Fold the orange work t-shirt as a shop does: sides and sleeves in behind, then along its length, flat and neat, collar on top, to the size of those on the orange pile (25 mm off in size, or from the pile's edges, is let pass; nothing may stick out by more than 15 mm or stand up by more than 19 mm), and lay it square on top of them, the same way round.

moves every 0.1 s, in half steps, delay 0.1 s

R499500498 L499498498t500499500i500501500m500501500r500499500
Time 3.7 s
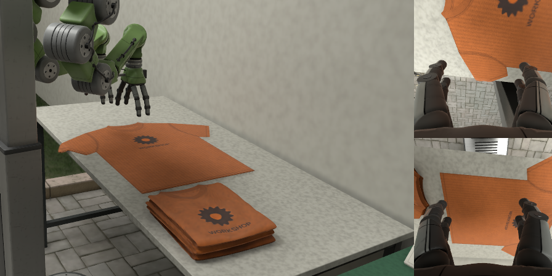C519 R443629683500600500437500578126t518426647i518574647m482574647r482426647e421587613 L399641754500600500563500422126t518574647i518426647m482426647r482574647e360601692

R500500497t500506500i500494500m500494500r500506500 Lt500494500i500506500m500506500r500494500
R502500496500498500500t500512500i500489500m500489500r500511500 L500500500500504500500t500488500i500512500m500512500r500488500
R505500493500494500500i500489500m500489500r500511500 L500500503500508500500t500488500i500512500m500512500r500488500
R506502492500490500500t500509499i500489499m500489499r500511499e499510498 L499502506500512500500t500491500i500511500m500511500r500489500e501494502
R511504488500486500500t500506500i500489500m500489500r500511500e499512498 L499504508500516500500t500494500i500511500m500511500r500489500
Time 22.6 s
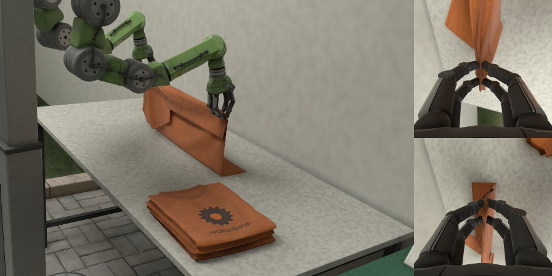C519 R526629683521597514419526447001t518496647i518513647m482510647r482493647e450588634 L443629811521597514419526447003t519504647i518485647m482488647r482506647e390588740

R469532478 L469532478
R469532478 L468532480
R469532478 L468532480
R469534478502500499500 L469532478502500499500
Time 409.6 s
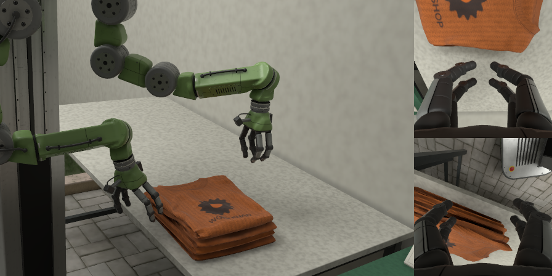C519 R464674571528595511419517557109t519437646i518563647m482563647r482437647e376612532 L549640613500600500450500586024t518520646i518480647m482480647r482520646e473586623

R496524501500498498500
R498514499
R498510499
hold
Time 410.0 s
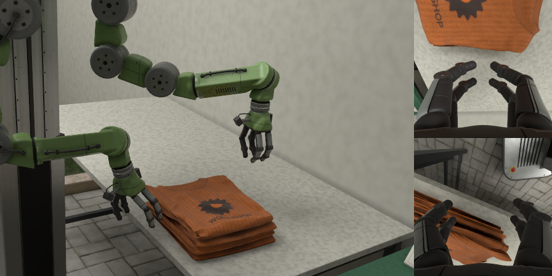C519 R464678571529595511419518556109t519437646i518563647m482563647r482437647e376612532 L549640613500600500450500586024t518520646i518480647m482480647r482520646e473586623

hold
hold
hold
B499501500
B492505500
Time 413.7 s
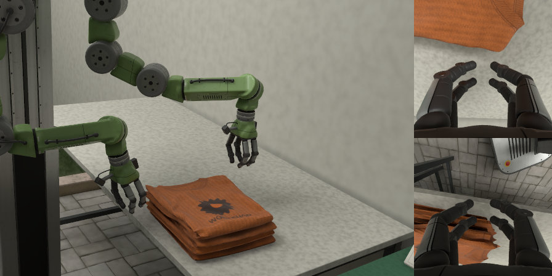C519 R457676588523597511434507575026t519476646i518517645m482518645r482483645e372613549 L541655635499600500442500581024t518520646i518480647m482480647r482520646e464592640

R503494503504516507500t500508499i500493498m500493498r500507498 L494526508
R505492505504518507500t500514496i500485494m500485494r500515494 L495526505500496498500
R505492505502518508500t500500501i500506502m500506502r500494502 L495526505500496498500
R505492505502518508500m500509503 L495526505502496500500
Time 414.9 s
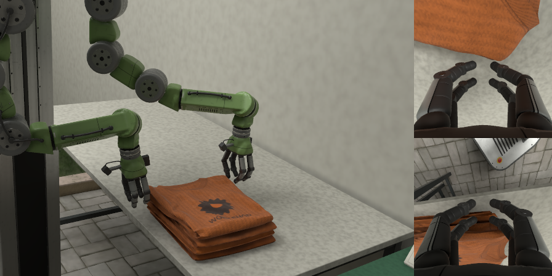C519 R461673591515598509457498590024t519480647i518520647m482519646r482480647e381613553 L539670636499600500438499579024t518520646i518480647m482480647r482520646e463596641

R500498502 L496502499
hold
R500498502500500500500 L496498499
R503500503 L493498498
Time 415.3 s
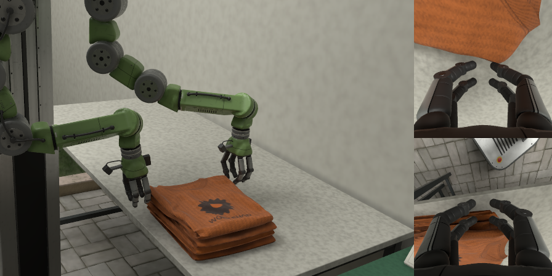C519 R462673591515598509457498590024t519480647i518520647m482519646r482480647e382613554 L539670636499600500438499579024t518520646i518480647m482480647r482520646e463597641

R505498503 L491498496
R505498505 L490498494
R507498504 L488498495
R507500504 L488500495
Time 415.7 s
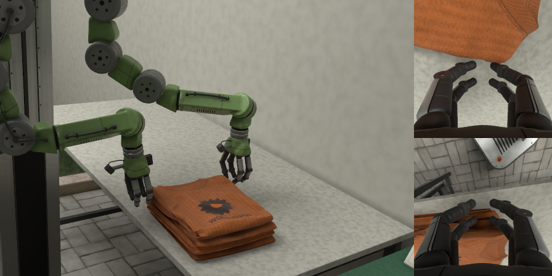C519 R463673592515598509457498590024t519480647i518520647m482519646r482480647e383613555 L537670635500600500438499579024t518520646i518480647m482480647r482520646e461597641

R507500504 L491498496
L493498496
R500498502
hold
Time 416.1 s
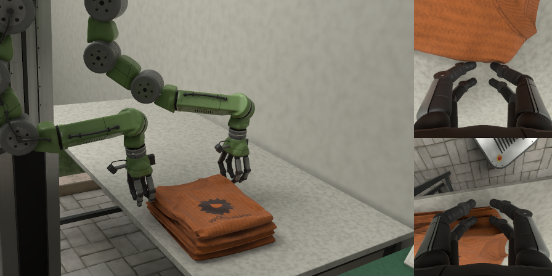C519 R465673593515598509457498590024t519480647i518520647m482519646r482480647e385613555 L536670635500600500438499578024t518520646i518480647m482480647r482520646e460597641

hold
R495500497 L500498502
R493498496 L503498503
R488496493 L508496506
R484494492 L510494508
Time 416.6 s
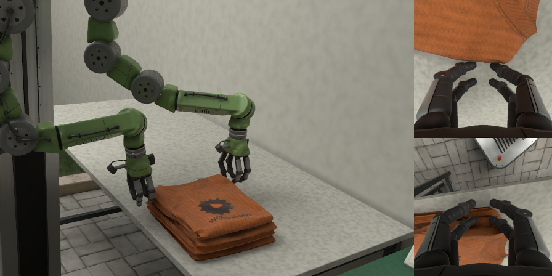C519 R464673592515598509457498590024t519480647i518520647m482519646r482480647e384613555 L537670635499600500438499579024t518520646i518480647m482480647r482520646e461597641

R486490493499500502500 L510488506
R493482496497498503500 L507484502
R497472497495496505500 L506472501500504500500
R499466496496496507500 L506462499500506500500
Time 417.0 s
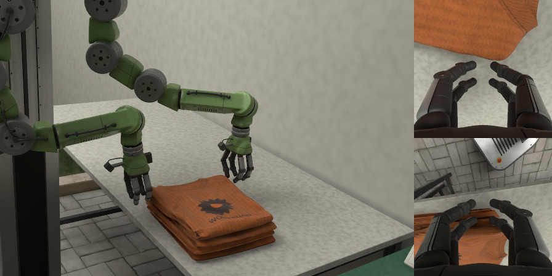C519 R462670591513599508456499590024t519480647i518520647m482519646r482480647e384612555 L539668636499600500438499579024t518520646i518480647m482480647r482520646e463595641

R501468498494496510500 L505458495500506498500
R502474500494494510500 L502462493500504500500
R502480501496494507500 L501464494500504500500
R504482501495496505500 L500464492500504500500
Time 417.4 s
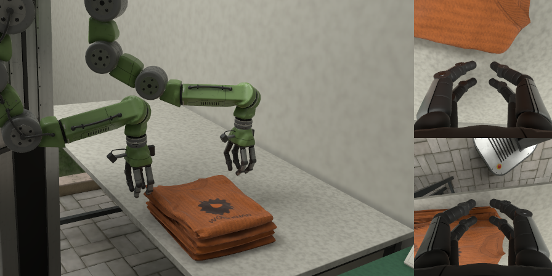C519 R462664591508600505453499588024t519480647i518520647m482519646r482480647e387611556 L540661636500600500441500581024t518520646i518480647m482480647r482520646e463594641

R507482502495498505500 L498464490500504500500
R508484506498498507500 L498464490500504500500
R510488506498496507500 L498468490500506500500
R512492505497496505500 L498470490
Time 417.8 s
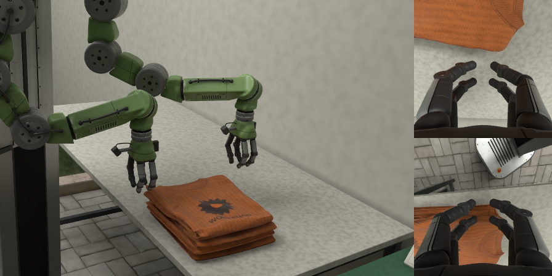C519 R464661591503600503451499587024t519480647i518520647m482519646r482480647e392609558 L541653634500600500444500583024t518520646i518480647m482480647r482520646e464591640

R509496504 L498474490500504500500
R507496504499498502500 L496480491
L494486493
R500498502 L495492495
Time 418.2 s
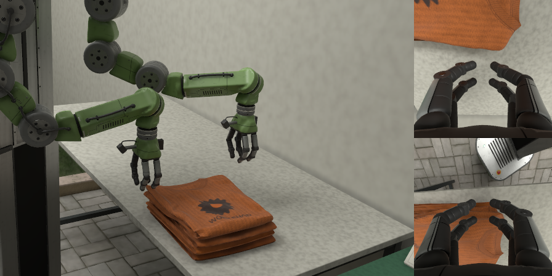C519 R467660593500600501449499586024t519480647i518520647m482519646r482480647e397608561 L541648632500600500446500584024t518520646i518480647m482480647r482520646e463589639

hold
hold
hold
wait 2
L498496500
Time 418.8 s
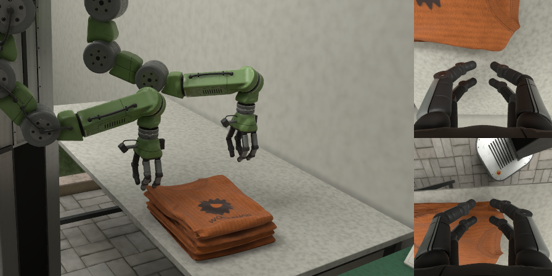C519 R467660593500600501449499586024t519480647i518520647m482519646r482480647e397608561 L540648632500600500446500584024t518520646i518480647m482480647r482520646e464589639

R496498501 L496496501
hold
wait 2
R498500500
R500502500
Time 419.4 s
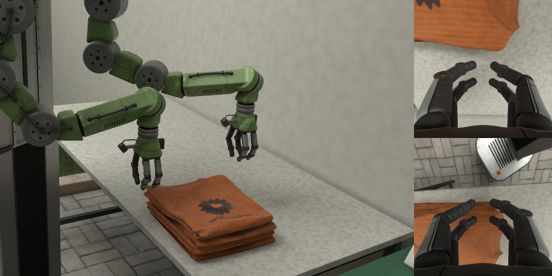C519 R467660593500600501449499586024t519480647i518520647m482519646r482480647e397608561 L540647632500600500446500584024t518520646i518480647m482480647r482520646e463589639

R500506502
R501508504
R501510506
R501512506
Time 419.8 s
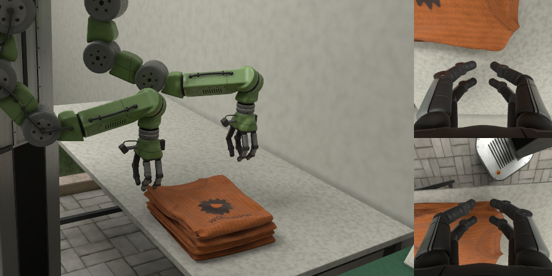C519 R467661594500600501449499586024t519480647i518520647m482519646r482480647e398609561 L540647632500600500446500584024t518520646i518480647m482480647r482520646e463589639

R501516504
R500516502
R498516500
R498516500
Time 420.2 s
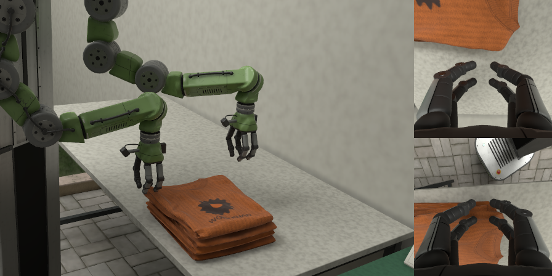C519 R468664595499600501449499586024t519480647i518520647m482519646r482480647e398609562 L540647632500600500446500584024t518520646i518480647m482480647r482520646e463589639

R498514500
R498510500
R498506500
R498504499
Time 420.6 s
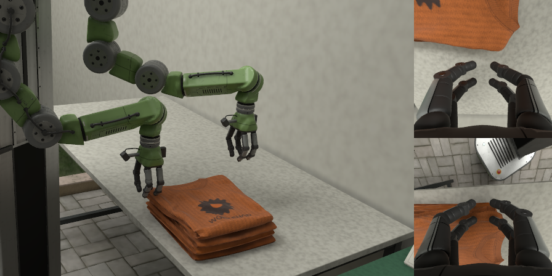C519 R468667595500600501449499586024t519480647i518520647m482519646r482480647e398610562 L540647632500600500446500584024t518520646i518480647m482480647r482520646e463589639

hold
hold
R498500499
hold
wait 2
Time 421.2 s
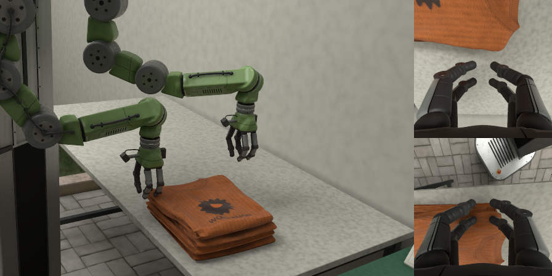C519 R468668595500600501449499586024t519480647i518520647m482519646r482480647e398610562 L540647632500600500446500584024t518520646i518480647m482480647r482520646e463589639

R498496500
R498492500
R498482499
R498476499
R497470497
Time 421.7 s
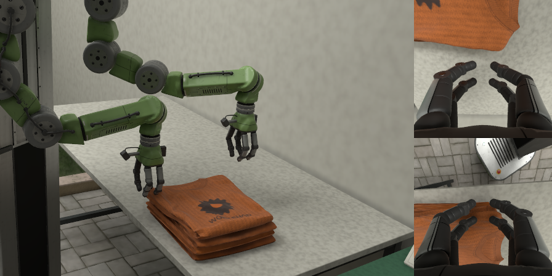C519 R468665595500600501449499586024t519480647i518520647m482519646r482480647e398609562 L540647632500600500446500584024t518520646i518480647m482480647r482520646e463589639

R495468497
R495468495
R494474493
R496480491
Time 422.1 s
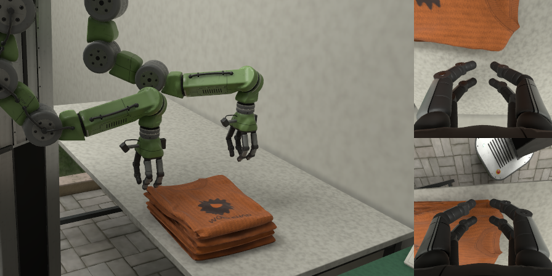C519 R467659594500600501449499586024t519480647i518520647m482519646r482480647e398608561 L540647632500600500446500584024t518520646i518480647m482480647r482520646e463589639

R497488495
R495494497
hold
hold
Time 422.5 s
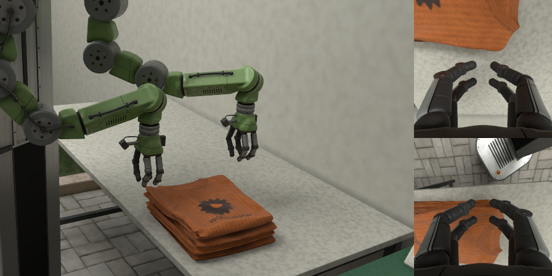C519 R467657593500600501449499586024t519480647i518520647m482519646r482480647e398608561 L540647632500600500446500584024t518520646i518480647m482480647r482520646e463589639

hold
R498500499t500494500i500505500m500506500r500494500 Lt500506500i500494500m500494500r500506500
R497500497t500489500i500511500m500512500r500489500 L495496497t500511500i500488500m500488500r500512500
R494500493500498498500t500484500i500516500m500516500r500484500 L492494494t500516500i500483500m500483500r500516500
R491498490501498496500t500483500i500518500m500518500r500482500 L489492490500502500500t500518500i500481500m500481500r500518500
R488498486503496495500t500482500i500519500m500519500r500481500 L486490487t500518500i500481500m500481500r500519500
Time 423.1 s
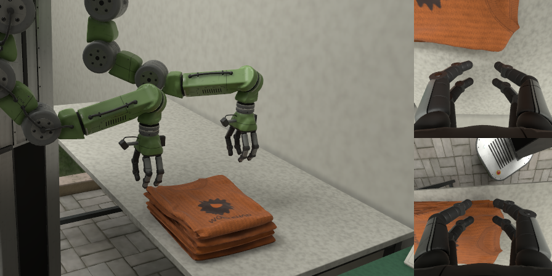C519 R467657593501600501448500586048t519467647i518531647m482531647r482469647e396608560 L540647631500600500446500584049t518533647i518468647m482468647r482532647e463589639

R486500485503496495500t500482500i500520500m500520500r500481500 L484488483t500518500i500481500m500481500r500520500
R487502482502494493500t500482500i500520500m500520500r500481500 L483486480t500518500i500481500m500481500r500520500
R487502479502494493500t500484500i500518500m500518500r500482500 L480486478t500515500i500483500m500483500r500517500
R486502477502492491500t500488500 L477484475t500510500
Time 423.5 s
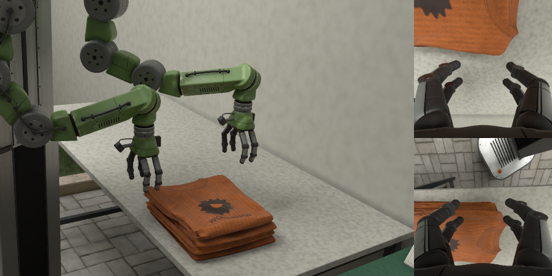C519 R465658589505600503445500584093t519445647i518554647m482554647r482446647e391609558 L537644628500600500447500585094t518555647i518445647m482445647r482555647e460588638

R484502475502490491500i500506499r500494499 L474484471500502500500
R486504475502490491500 L472486472
R488504476502490491500t499500500 L472488472
R492506477502490491500t500501500 L472490472e486504493
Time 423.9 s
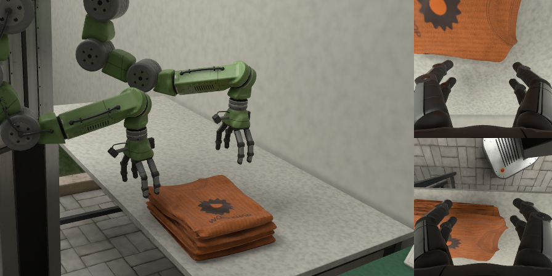C519 R463658585510599505441502580110t519436647i518563647m482563647r482438647e385610555 L533642623500600500448500585109t518562647i518437647m482437647r482562647e457588637

R495510479502488491500 L472490472500502500500
R497514478502488489500 L471492472
R497516478502488489500 L470492470
R497522478500488492500 L468494471500502502500
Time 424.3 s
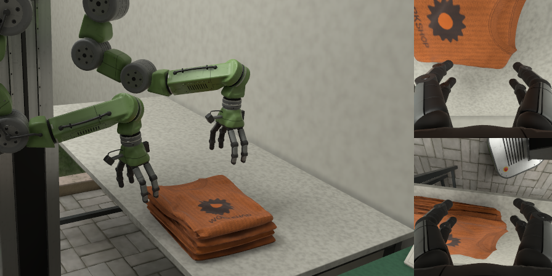C519 R462661580517598508434505575110t519437647i518563646m482563647r482438646e378611553 L526640616501600501448500586109t518562647i518437647m482437647r482562647e452588636

R497526478500488492500 L468496471
R499526480500488492500 L471496472
R502528481500488492500 L472496472
R502530483500486492500 L472498472
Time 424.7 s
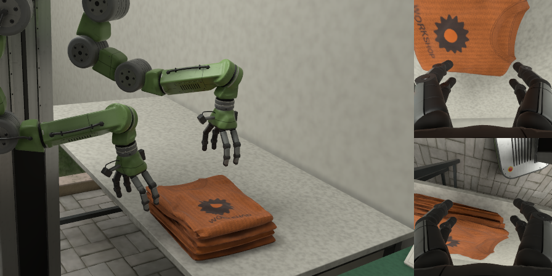C519 R462666575521597510427509568110t519437647i518563646m482563647r482437646e374612552 L520639610500600501449499586109t518562647i518437647m482437647r482562647e448587635

R502530485498486490500 L472498470
R503528487498488490500 L474498471
R502528489498490492500 L479498474
R502524491499492494500 L483500480
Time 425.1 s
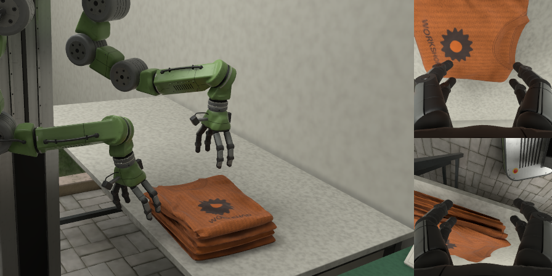C519 R463673572526596511422514561110t519437647i518563646m482563647r482437646e371613552 L515639604500600501449499586109t518562647i518437647m482437647r482562647e446587634

R501522494499492494500 L486500483
R501518494499494496500 L488498484
R499514496499496496500 L489498488
R501508498 L492500494
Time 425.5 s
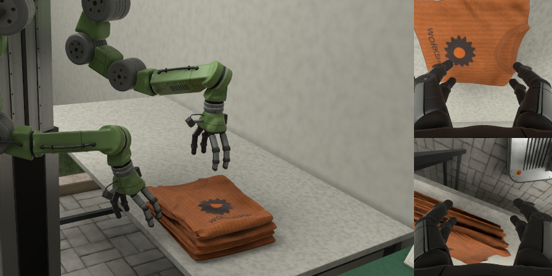C519 R464677571528595512419517557110t519437647i518563646m482563647r482437646e370613552 L513639600500600501449499586109t518562647i518437647m482437647r482562647e445587634

R500504500500498498500 L495500497
L496498499
R498500500
hold
